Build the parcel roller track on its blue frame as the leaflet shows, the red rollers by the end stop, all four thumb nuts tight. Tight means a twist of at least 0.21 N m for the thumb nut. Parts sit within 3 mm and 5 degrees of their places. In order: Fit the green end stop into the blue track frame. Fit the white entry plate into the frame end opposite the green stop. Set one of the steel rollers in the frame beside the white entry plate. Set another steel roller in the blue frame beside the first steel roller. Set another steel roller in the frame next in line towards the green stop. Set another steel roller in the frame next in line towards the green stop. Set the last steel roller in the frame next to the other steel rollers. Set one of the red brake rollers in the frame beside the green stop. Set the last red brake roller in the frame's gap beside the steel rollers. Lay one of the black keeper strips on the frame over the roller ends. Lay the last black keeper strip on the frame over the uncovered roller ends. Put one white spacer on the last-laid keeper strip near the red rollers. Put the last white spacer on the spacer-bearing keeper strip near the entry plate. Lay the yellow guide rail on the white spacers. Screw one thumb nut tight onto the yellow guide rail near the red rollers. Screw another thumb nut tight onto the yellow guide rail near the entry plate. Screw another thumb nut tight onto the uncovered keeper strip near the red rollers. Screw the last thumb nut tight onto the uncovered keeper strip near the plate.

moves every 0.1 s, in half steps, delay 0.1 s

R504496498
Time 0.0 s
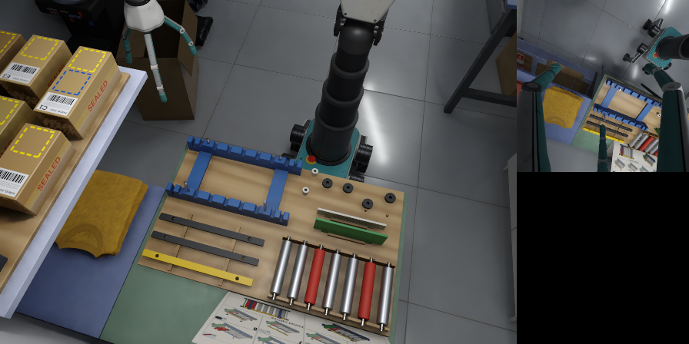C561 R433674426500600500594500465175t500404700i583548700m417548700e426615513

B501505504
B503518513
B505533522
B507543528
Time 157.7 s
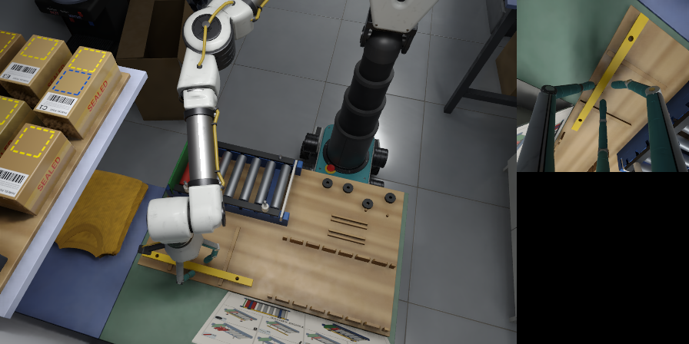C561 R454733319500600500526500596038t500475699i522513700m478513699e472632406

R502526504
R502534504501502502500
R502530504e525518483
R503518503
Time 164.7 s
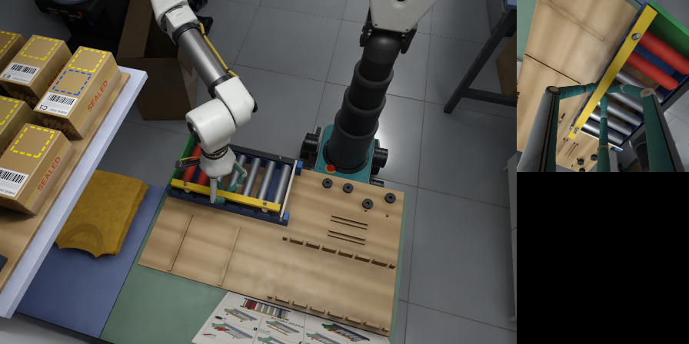C561 R471722363501600497526502597017t500481699i510508698m490508698e444621448

R503496501500502500500t500502500i499499500m500499500
Rt500499500i501500500m499500500
R503494501t500499500i501501500m499501500
R503482501t500498500i502501500m498501500
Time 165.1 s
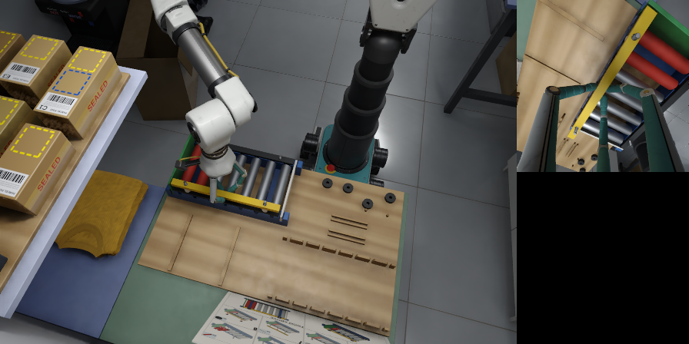C561 R471722363501600497527502596019t500480700i511509698m489509698e443621448

R505470502t500498500i503501500m498501500
R512462504500496500500t500495500i507503500m493503500
R525466507500490500500i508503501m492503501
R553476513500478500500i507503501m492503501
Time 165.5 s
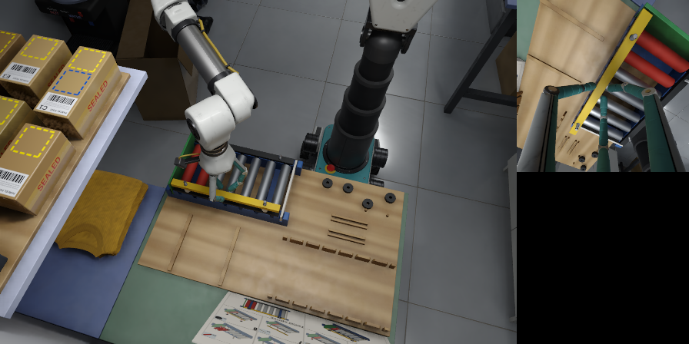C561 R472719363501600497526502596026t500477700i514510698m486510698e443620449

R580486521503464501500t500499500i505501501
R612494525503450501500
R633500529503440501500i502500500m498500500e510502466
R646510533501436502500
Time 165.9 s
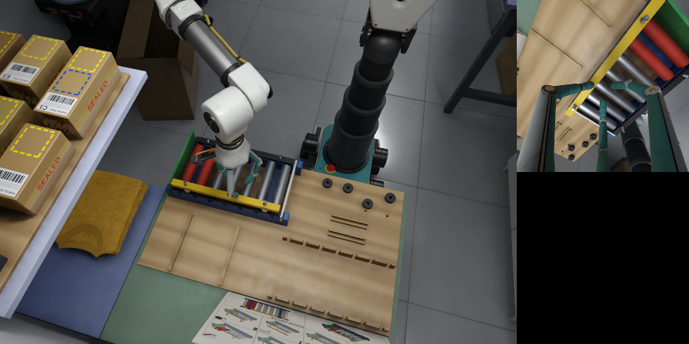C561 R483716365501600498509502600038t500474700i522513699m479513699e444619447

R649520536500434500500
R651528535500432500500
R651532535502432499500
R651536535503432501500
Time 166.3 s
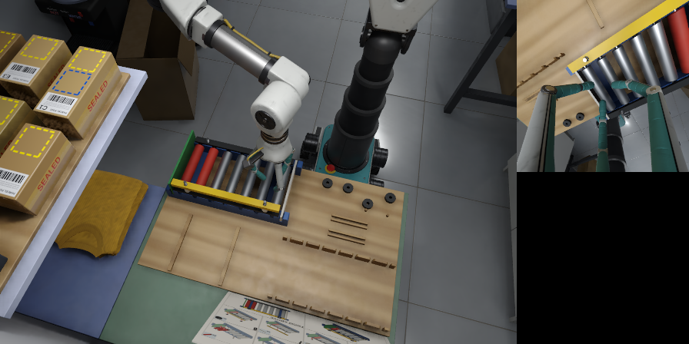C561 R507719371501600499471501596039t500474700i523513699m477513699e447622437

R648536534501434502500
R637542532500438500500e556534421
R620546528500446500500
R589552522500460500500
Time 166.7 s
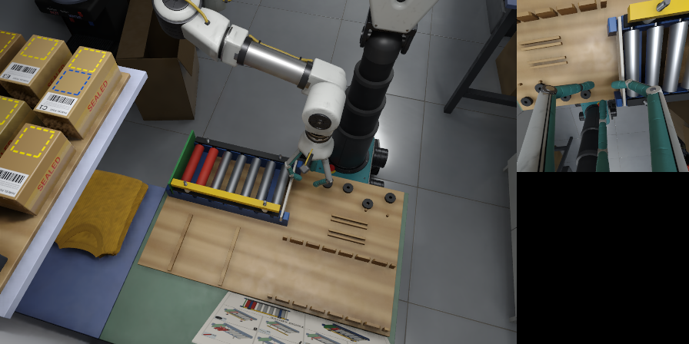C561 R531725376500600500437500578039t500474700i523513699m477513699e456628422

R561554516500474500500
R532540510499486498500
hold
hold
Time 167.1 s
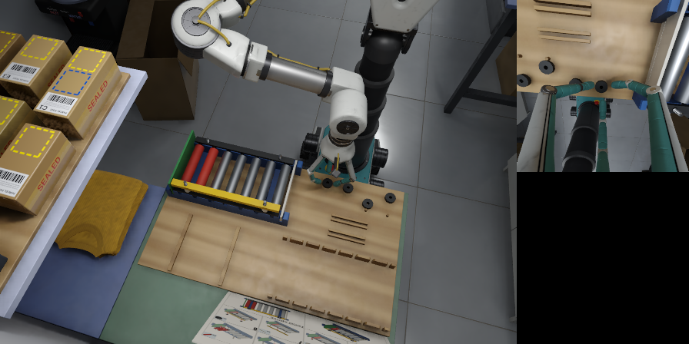C561 R543734379500600501424499564039t500474700i523513699m477513699e464634415

hold
hold
hold
hold
R502512499
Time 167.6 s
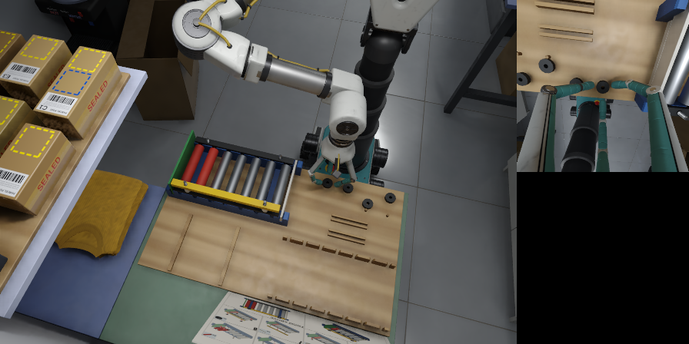C561 R543735380501600500423500564039t500474700i523513699m477513699e464634415

R502524499499500503500
R502532499
R503530501
R503520501500500500500
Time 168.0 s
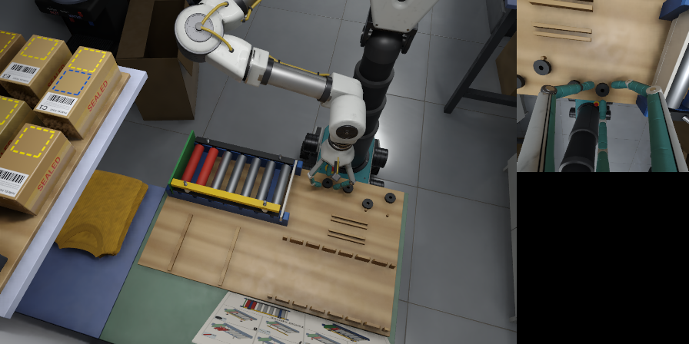C561 R543739379500600500423500564039t500474700i523513699m477513699e465636415

hold
hold
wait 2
Rt500505500i496498500m504498500
hold
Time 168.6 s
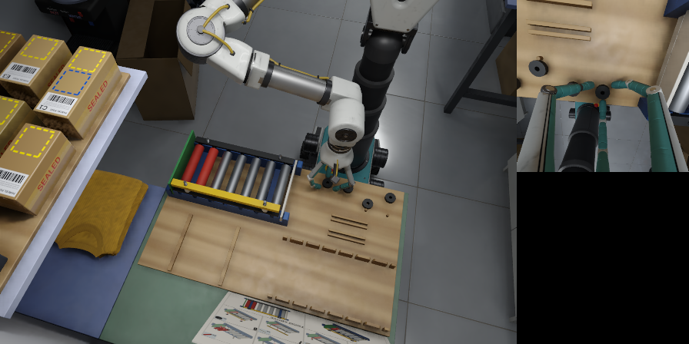C561 R543741379500600500423500564039t500474700i523513699m477513699e465638415

Rt500505500
Rt500505500i496498500m504498500
hold
Ri497498500m504498500
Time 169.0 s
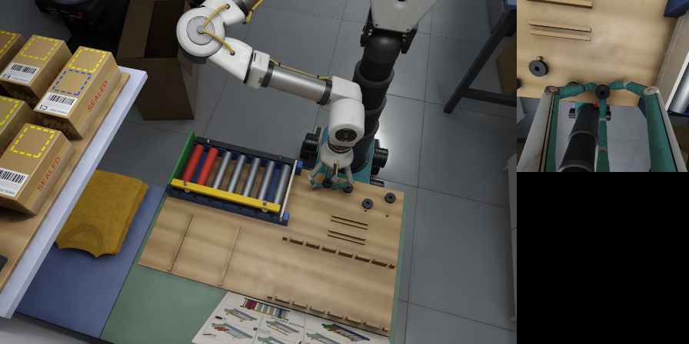C561 R543741379500600500423500564029t500480700i518511699m481511699e465638415

Rt500505498i494497498m506496498
Rt500511496i487492495m514492495
Rt500517494i480488492m520488492
hold
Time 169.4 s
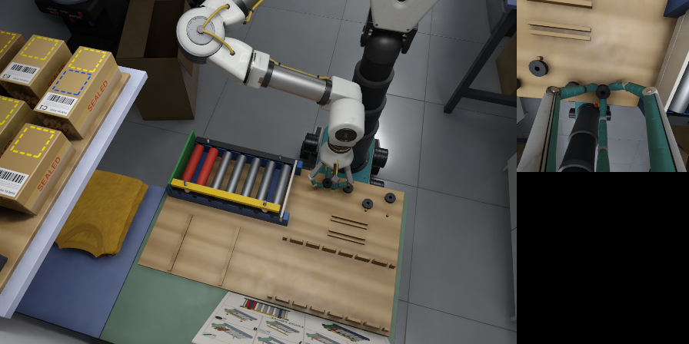C561 R543741379500600500423500564024t500482699i516510699m483510699e465638415

R503490501t500515495
R503478501i482488493
R498460501500502500500
R489446500500504500500
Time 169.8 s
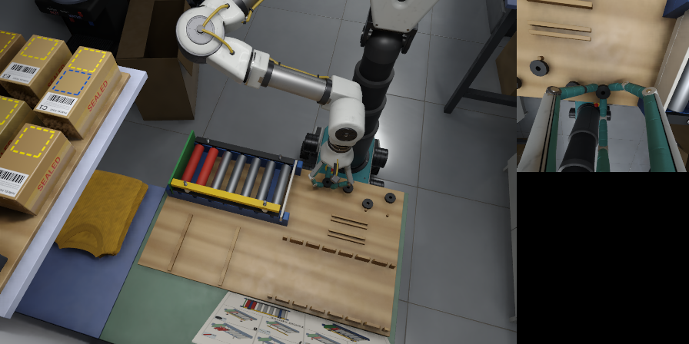C561 R543740379500600500423500564023t500483699i515510699m484510699e465637415

R470438500500512500500
R442434496500520500500
R413440495501528502500
R386450491501536502500
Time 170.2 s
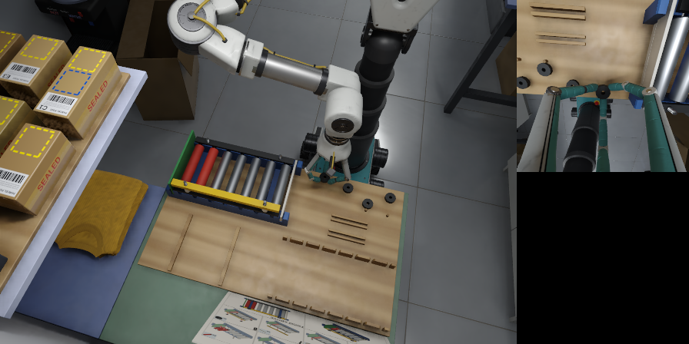C561 R539731379500600500427500568023t500483699i515510699m484510699e460632418

R371462491500542500500m518487492
R361470488500544500500
R359474489500546500500
R358476487501546502500e459470589
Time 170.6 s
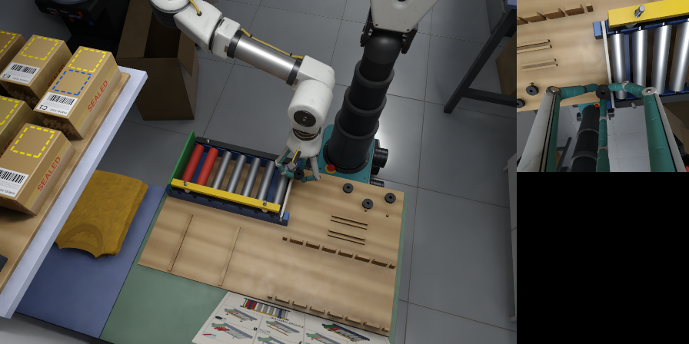C561 R518724377500600500444500583023t500483699i515510699m484510699e450625432

R359476489501546502500e466470581
R359476489501546502500e472472574
R359476489501546502500e477478570
R359476489501546502500e482482561
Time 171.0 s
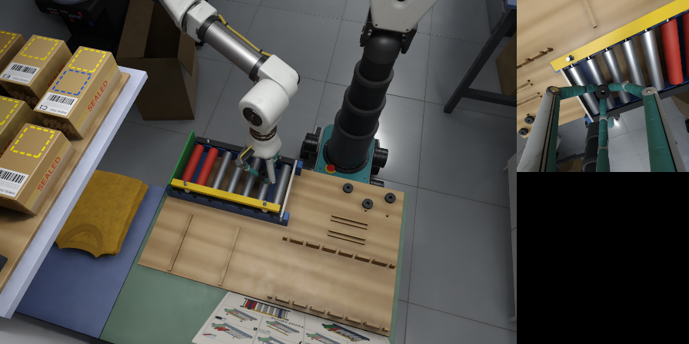C561 R494720375500600500468500595023t500483699i515510699m484510699e444620446

R358476487499546503500e486482551
R358478487499546503500
R368482490498544501500
R381482491500538500500
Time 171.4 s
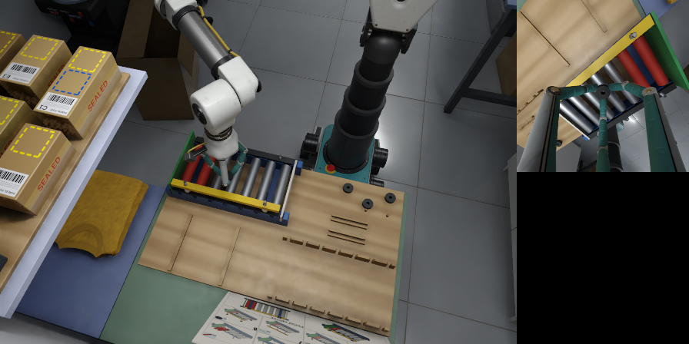C561 R470717372500600500494500600023t500483699i515510699m484510699e441617455

R408484493500530500500
R435484494501522502500i483487493m517487493
R462488498
R485490500499506503500
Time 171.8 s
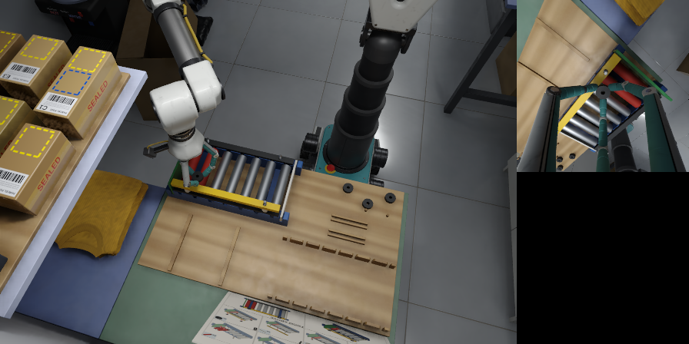C561 R452714371501600500513500599023t500483699i515510699m484510699e441616458

R496494502
hold
hold
hold
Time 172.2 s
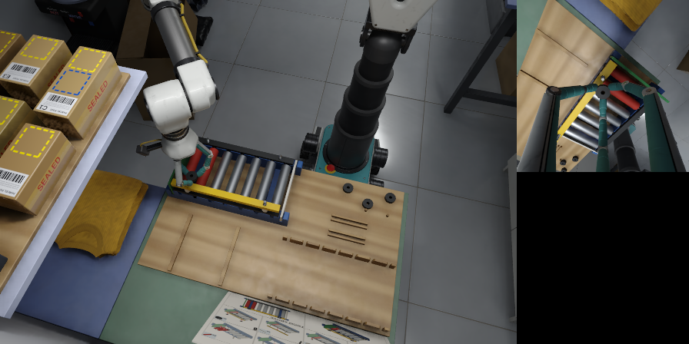C561 R450714370500600500516500599023t500483699i516509699m484510699e441616459

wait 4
R495496498m516486492
R487496495
R480496493
R478498494499500498500
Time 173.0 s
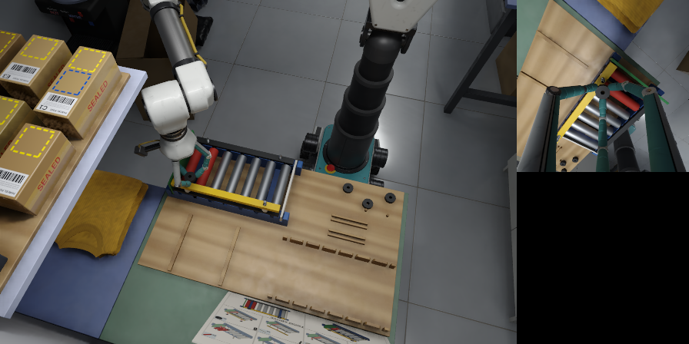C561 R448714370500600500516500599023t500482699i515509699m484509698e441616459

R481498495
R488498496
R495498498
R499500498
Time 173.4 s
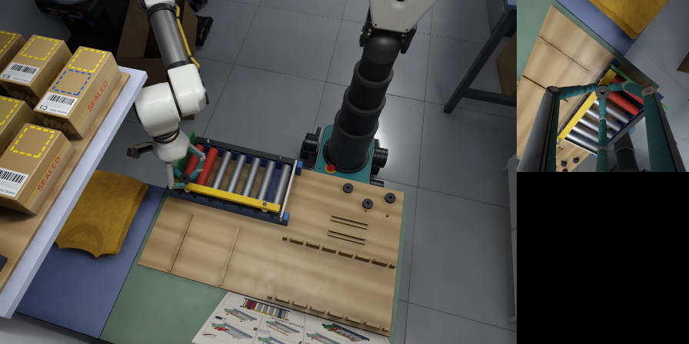C561 R445714369501600500516500599023t500482699i515509699m484509698e441616458

R501504502t500515495i484486492m517487493
R503506501
R503508501
R503508501
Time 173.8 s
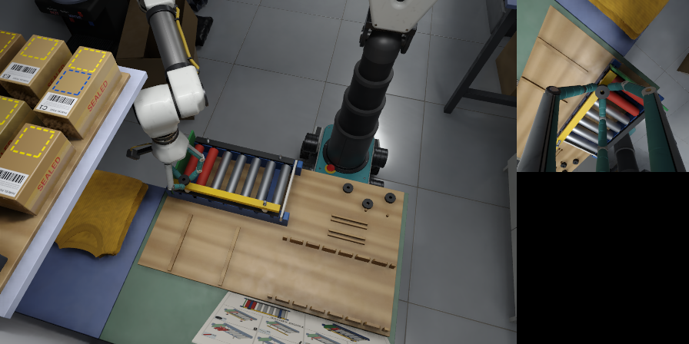C561 R445715369501600500516500599023t500482699i515508698m484508698e441617458

Ri484488493
hold
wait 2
R503502501
R503506501
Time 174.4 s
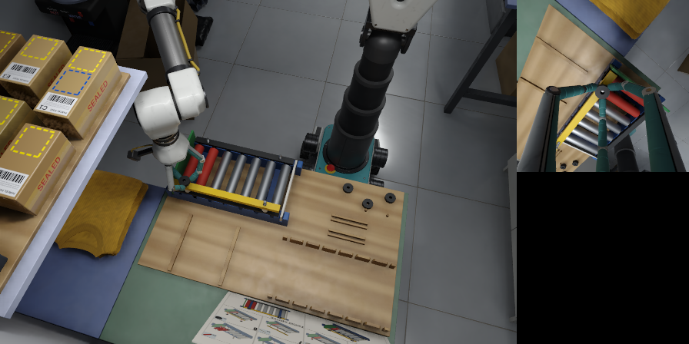C561 R445716369501600500516500599023t500482699i515508698m484509698e441617457

R503508501
R503508501500508500500
R503504501500548500500
R502500499500592500500e500498496
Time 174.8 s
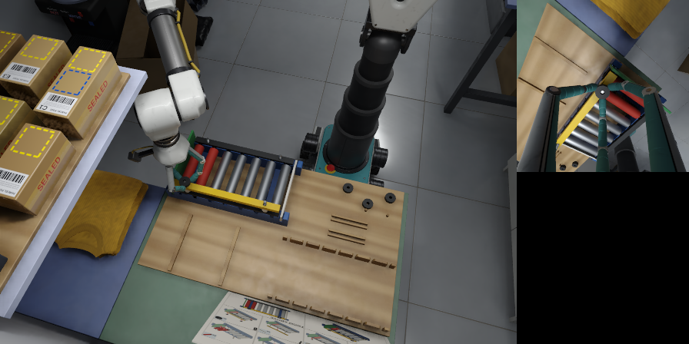C561 R445718369501600500517500599023t500482699i515508698m484509698e441618457

R502500499500626500500i484487493m515486493
R502500499500642500500
R502500499500646500500
R500500500500648500500
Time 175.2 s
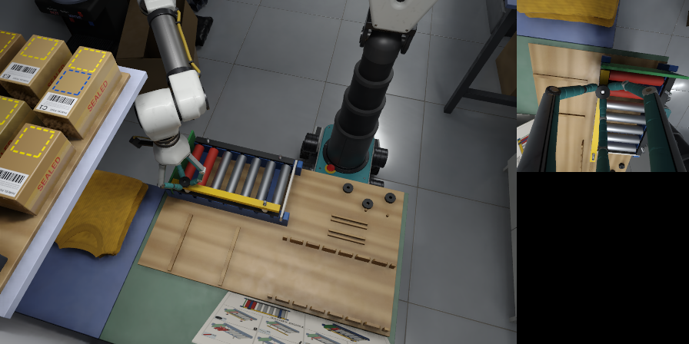C561 R445718369500600499570500572023t500482699i516508698m485509698e441617457

R500500500502648499500e501502497
R501500502500648500500
R501500502500648500500
R501500502500648500500
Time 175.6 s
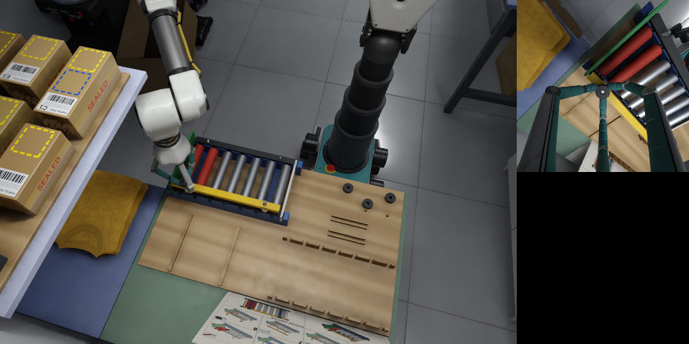C561 R445718368500600500600500496023t500482699i516508698m485509698e441618457

R499500503500648500500i482488493m514485494e500502500
R499500503500650500500
R500500504500650500500
R500500504500648500500
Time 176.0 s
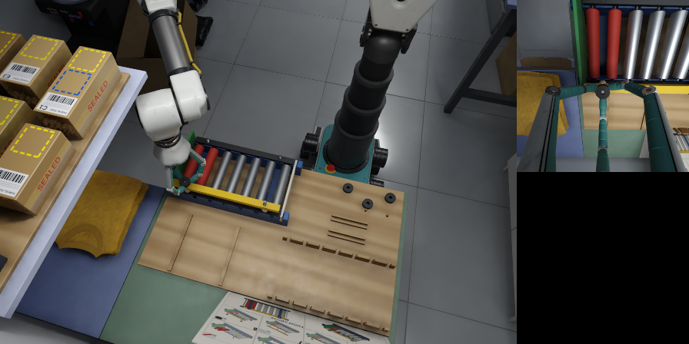C561 R445718368500600499563500422023t500482699i516508698m485509698e441618457

R500500504500648500500e500502500
R500500504500648500500
R502500504500648500500
R502502504500648500500
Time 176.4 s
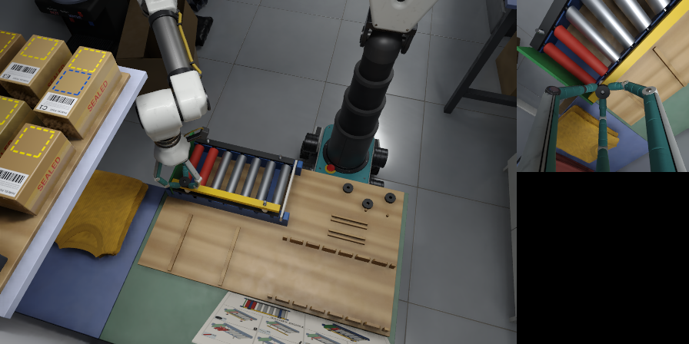C561 R445718368499600500483500401023t500482699i516508698m485509698e441619457

R502502504500648500500e501504502
R502500506500648500500
R502500506500648500500
R504500505500648500500e500502500
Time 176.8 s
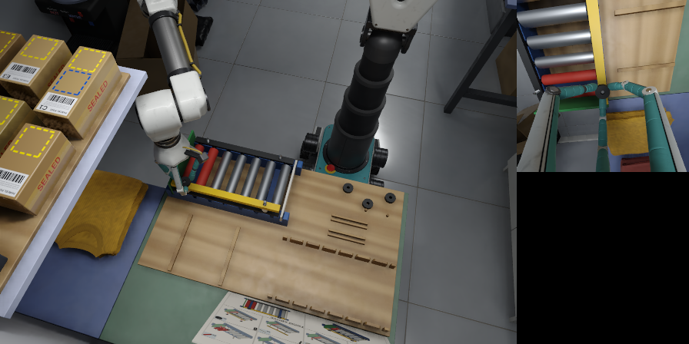C561 R445718368500600500415500447023t500482699i516508698m484509698e441620457

R503500503500648500500i483489493m514484493
R503500503500648500500
R503500503500648500500e500500500
R503500503500640500500
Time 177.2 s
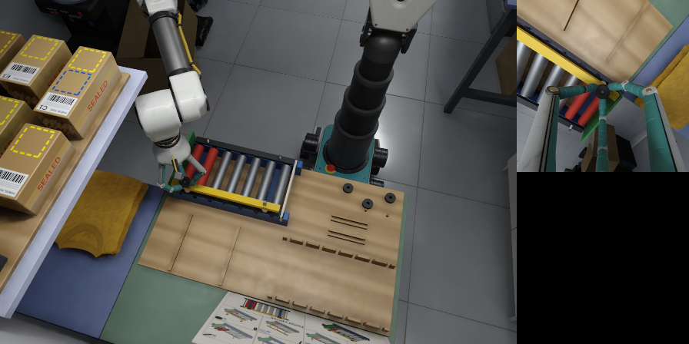C561 R445718369500600500404500529023t500482699i516508698m484508698e441620457

R505500502500600500500
R505500502500556500500
hold
hold
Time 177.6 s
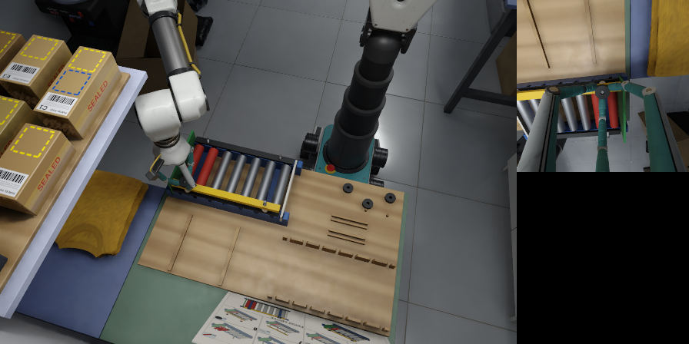C561 R445718369500600500440500580023t500482699i515508698m484508698e441620458

hold
Ri484488493m515486493
Rt500508498i492494497m507493497
R505500502500498500500t500501500i500500501m500500501
Rt500499500i501500500m499500500
R503500503500496500500t500498500i501501500m498500500
R503500503500470500500t500498499i501500499m498500499
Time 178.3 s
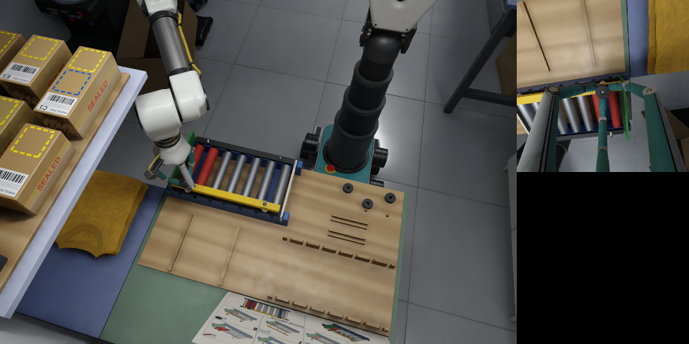C561 R445718369500600500442500581026t500481699i517510699m483509699e441620458

R503496501500424500500t500498500i501500500
R503494501500384500500i501500500m499501500
R503494501500360500500e500496496
R503494501501352502500t500499500m499501501
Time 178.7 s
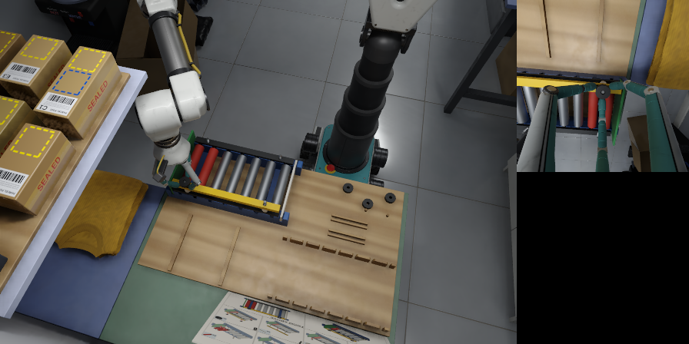C561 R445718369500600500418500557030t500478699i519510698m481509698e441620458

R503494501501348502500t500498501i501501501m499502501
R503492501500348500500i502501501m499502501
R501492502500348500500t500499500e499492498
R501494502500348500500i501501500m499501500
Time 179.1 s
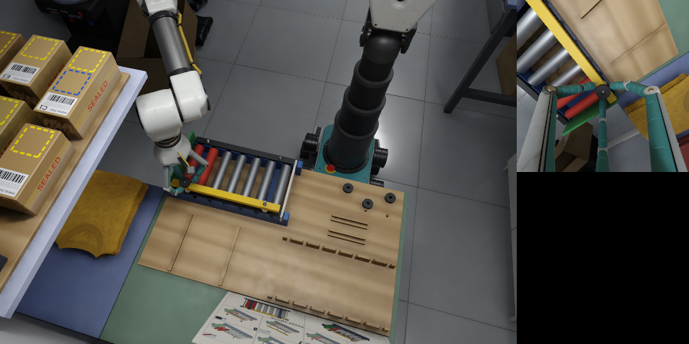C561 R445718369500600500403500475033t500476700i520511699m480511699e441620457

R501494502500348500500
R503496501500348500500t500499500
R503496501500348500500
R503498501500348500500e500496500
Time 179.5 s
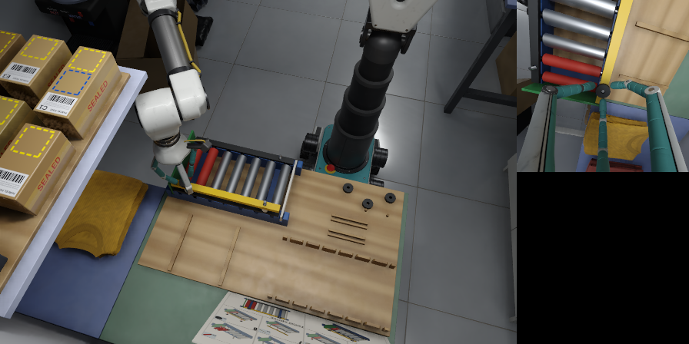C561 R445717369500600500457500410035t500476699i521512699m479512699e441619458

R503496501500346500500
R503496501500346500500
R503498503500348500500
R503498503500348500500e500496500
